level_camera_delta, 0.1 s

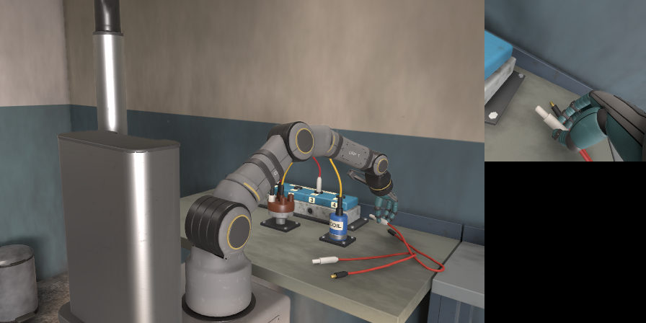R 426 401 1153, -11 99 11, 89 5 46, 7, tips 14 30 103, 18 50 104, 3 50 104. Base. Camera 463, 0 19 98, 100 -1 0

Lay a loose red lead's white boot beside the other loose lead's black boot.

R501487487501476501493t501513495i499491497m500496498 B500500500
